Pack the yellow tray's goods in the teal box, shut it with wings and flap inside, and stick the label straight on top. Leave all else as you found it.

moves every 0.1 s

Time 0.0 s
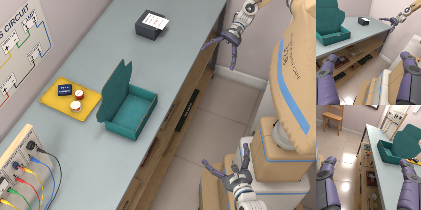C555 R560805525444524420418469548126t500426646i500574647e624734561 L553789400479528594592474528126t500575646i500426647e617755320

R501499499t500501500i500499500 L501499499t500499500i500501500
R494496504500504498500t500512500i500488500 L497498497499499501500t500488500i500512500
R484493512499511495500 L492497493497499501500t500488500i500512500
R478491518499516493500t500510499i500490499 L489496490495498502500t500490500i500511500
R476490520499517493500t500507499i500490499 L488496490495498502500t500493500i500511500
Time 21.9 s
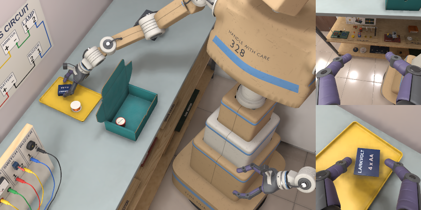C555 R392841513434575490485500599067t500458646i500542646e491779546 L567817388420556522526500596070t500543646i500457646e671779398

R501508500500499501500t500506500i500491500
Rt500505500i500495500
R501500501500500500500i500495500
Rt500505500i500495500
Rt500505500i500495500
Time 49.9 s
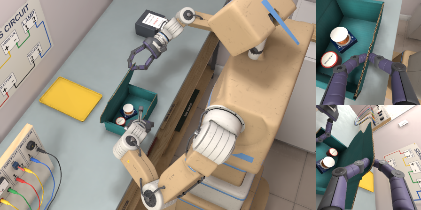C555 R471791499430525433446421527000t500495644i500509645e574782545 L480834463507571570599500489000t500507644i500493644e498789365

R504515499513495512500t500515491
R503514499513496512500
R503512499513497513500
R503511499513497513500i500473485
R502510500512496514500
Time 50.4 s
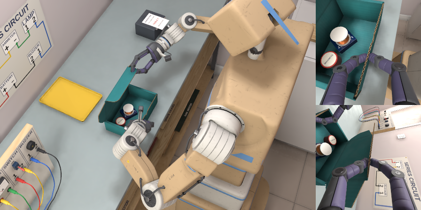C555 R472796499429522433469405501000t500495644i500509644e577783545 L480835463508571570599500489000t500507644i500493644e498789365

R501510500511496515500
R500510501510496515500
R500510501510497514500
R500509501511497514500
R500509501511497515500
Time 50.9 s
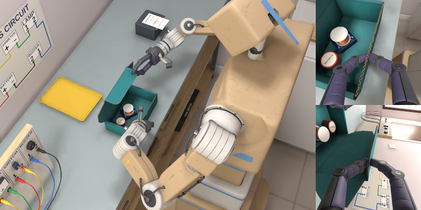C555 R472800499429515431498402481000t500495644i500508644e578783545 L480835463508571570599500489000t500507644i500493644e498789365

R499509501511497515500
R498509501512498514500t500517490i500474487
R498508502512498514500
R498507502512498515500
R497507502512498514500
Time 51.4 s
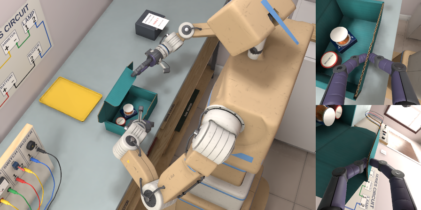C555 R471803499429510430523410464000t500494644i500508644e576782545 L480835463508571570599500489000t500507644i500493644e498789365

R496507502512499514500
R496507502512499514500
R496507502513499514500
R496506502513500514500
R496505502512500514500
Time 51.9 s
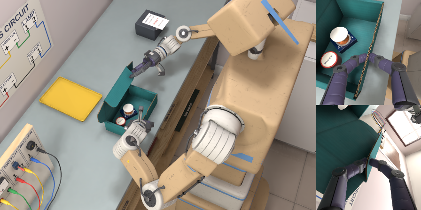C555 R469806501429504430549432445000t500494645i500508644e573781545 L480835463508571570599500489000t500507644i500493644e498789365

R497505501510501511500
R500502500503501501500
R504499499494500490500
R505497498490500485500t500519488i500476487
R505497498489501484500
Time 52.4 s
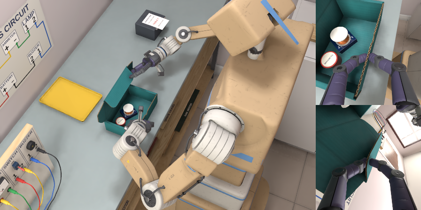C555 R469806501429505430548431446000t500494645i500508644e573781545 L480835463508571570599500489000t500507644i500493644e498789365

R506496498488501484500
R505496498488501484500
R505496498489502484500
R505495498489502484500
R504494498489502484500
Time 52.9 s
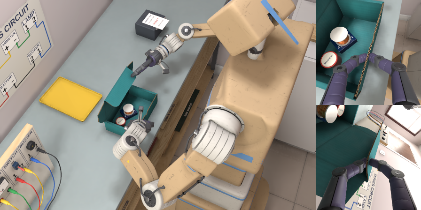C555 R471804499429510431525411462000t500494644i500508644e576782545 L480835463508571570599500489000t500507644i500493644e498789365

R504494499488502484500
R504494499489502484500i500476488
R503493499489503484500
R503493499489504484500
R503493499489503484500t500514492i500482492
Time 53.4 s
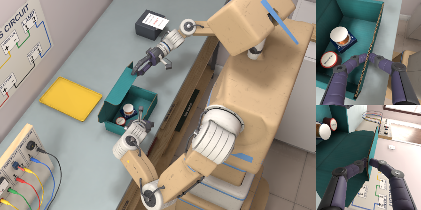C555 R472801499429516432496402482000t500494644i500508644e578783545 L480835463508571570599500489000t500507644i500493644e498789365

R501492499490503484500t500505498i500493498
R500491500490504484500t500499500i500501500
R500491500490504485500t500497500i500503500
R499492500491504486500t500496500i500505500
R500494499495502491500t500491500i500507500
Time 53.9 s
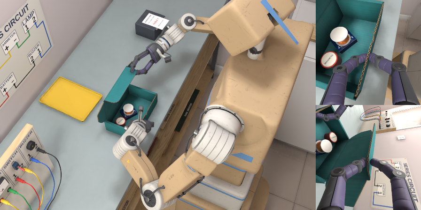C555 R472798499429522433470405500003t500491645i500511645e577783545 L480835463508571570599500489000t500507644i500493644e498789365

Ri500507501
Rt500495501
Ri500501501
hold
hold
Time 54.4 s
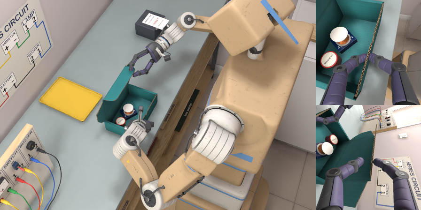C555 R472797499430524433464407503018t500483646i500517646e576782545 L480835463508571570599500489000t500507644i500493644e498789365

R506499511t500498500i500502500 Lt500488494i500520490
R510499522 L500498499t500496498i500507497
R513499527t500498500 L501497499t500501500i500499500
R512499526499500500500 L501496499t500503500i500497500
R509499523497502497500 L500493497t500505500i500496500
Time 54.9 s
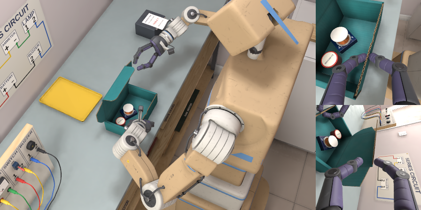C555 R476797510430524433464407504022t500481646i500519646e581780550 L480834463507571570599500489002t500509644i500491645e498789365

R505500518495504493500 L498489495t500509501i500492500
R502501514492506490500 L497485492t500508501i500492501
R500501512490508488500 L497482490t500505501
R500501510490508487500 L496482490t500502501i500497501
R499501510489508487500 L493484489i500498501
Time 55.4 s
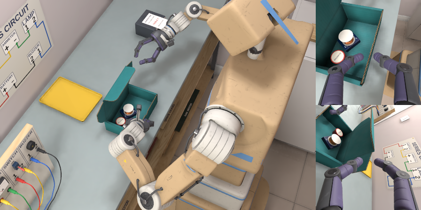C555 R477798518427528437449417522022t500480646i500519646e582779552 L478826459507571570599500489020t500519645i500482646e495787362

R498502511489508487500 L486485484502498499500
R499501511490508487500 L480485479504496499500
R499501510490509486500 L476487476505496500500
R498501510489509486500 L474489475505496500500
R498502511489509487500 L472489475505495500500
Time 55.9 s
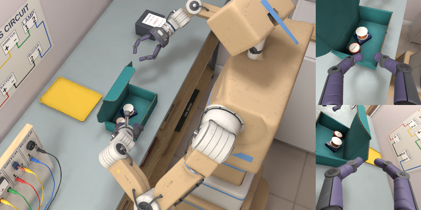C555 R476800524425533442437436544022t500480646i500519646e581779552 L468820450504567574600500495021t500519646i500481647e493782352

R499501511490508487500 L473490475505495500500
R499501511490508486500 L473489475505495500500
R499502510490508487500 L472489476505495500500
R498503507489509487500 L472490482505495500500
R498504505489509487500 L473491490505496500500
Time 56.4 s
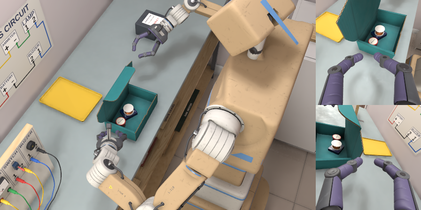C555 R475802530426541447434467567022t500480646i500519646e578777552 L451814437496559580600500505021t500519646i500481647e493777344

R497507501490508486500 L473491501506497501500
R496510497489508486500 L472490510506497501500
R496514492490508487500 L473491518505497501500
R496514489491508488500 L475492521505498501500
R498509491494505492500 L484494514
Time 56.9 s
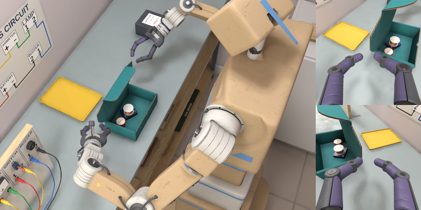C555 R472809528429549449440497580022t500480646i500519646e573778549 L436810443492550586600500509021t500519646i500481647e486776352

L496497504501499501500
hold
hold
R498500492 L506500510
R495502485t500505500i500496500 L511502519t500495500i500505500
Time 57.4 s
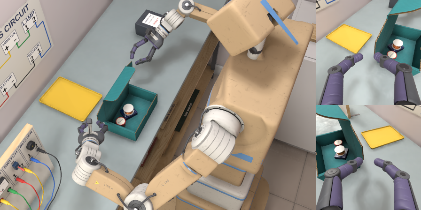C555 R472810526430550449441500581022t500480646i500519646e573779548 L435810446491550586600500510021t500519646i500481647e486777354

R494502482 L511503520
R495502483t500505500i500496500 L509502517t500495500i500505500
R497501488t500505500i500496500 L506501511500500500500t500495500i500505500
R498500492t500504500i500496500 L505500507t500498499i500504499
Ri500496500 Lt500493497i500511495
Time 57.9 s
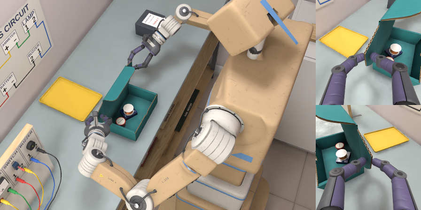C555 R469811519430550449441500581009t500488646i500514646e571781544 L439812454491550586600500510007t500512646i500488646e487779359

Rt500502499i500498499 Lt500488495i500518492
Rt500507497i500492497 Lt500488495i500518492
Rt500510496i500486494 Lt500487494i500518491
Rt500514493i500480490 Li500519490
Rt500514493i500480490 Lt500487494
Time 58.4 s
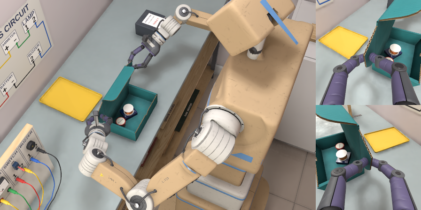C555 R469811519430550449441500581000t500493645i500509645e571781544 L439812454491550586600500510000t500508644i500493645e487779359

hold
R501498500500501500500
hold
hold
R507499495500507500500 L508499498500492500500
